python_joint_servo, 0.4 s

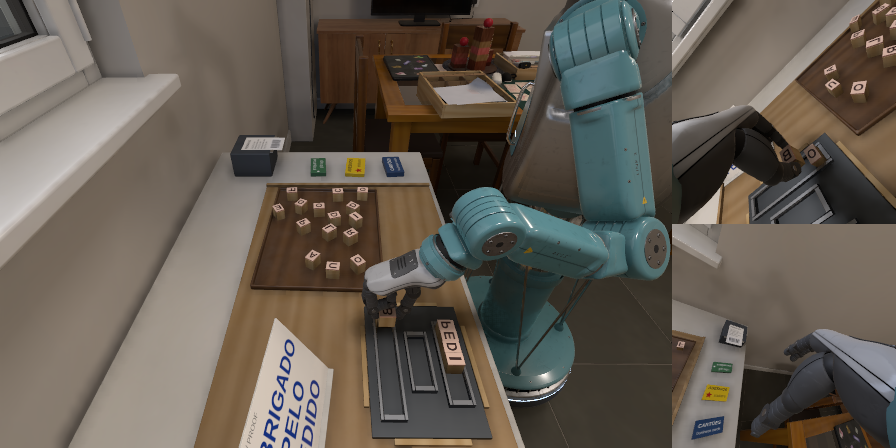R joints 131 0 -84 81 -96 95 -99, 477 74 448, 0 0 -100, 100 0 0, 96, tips 15 -12 123, 21 106 124, 4 106 125. L joints -24 16 67 122 47 -79 -10, 206 582 81, 0 0 -100, -85 -53 0, 12, tips 15 -27 124, 15 -63 125, 6 -44 63. Torso joints 281. Base. Camera 83 921 555, 42 -65 -64, -84 -54 -1
right.servo_j([2.280, -0.002, -1.470, 1.412, -1.669, 1.654, -1.732])
right.gripper.move(0.096)
right.move_thumb(0.015, -0.012, 0.123)
right.move_index(0.021, 0.106, 0.124)
right.move_middle(0.004, 0.106, 0.125)
left.servo_j([-0.414, 0.279, 1.178, 2.125, 0.815, -1.385, -0.168])
left.gripper.move(0.012)
left.move_thumb(0.015, -0.027, 0.124)
left.move_index(0.015, -0.063, 0.125)
left.move_middle(0.006, -0.044, 0.063)
torso.move(0.281)
base.move(0.000, 0.000, 0.000)

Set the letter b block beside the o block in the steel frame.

left.servo_j([-0.415, 0.277, 1.175, 2.112, 0.823, -1.379, -0.180])
left.gripper.move(0.000)
left.move_thumb(0.016, -0.037, 0.122)
left.move_index(0.017, -0.053, 0.123)
left.move_middle(0.006, -0.045, 0.063)
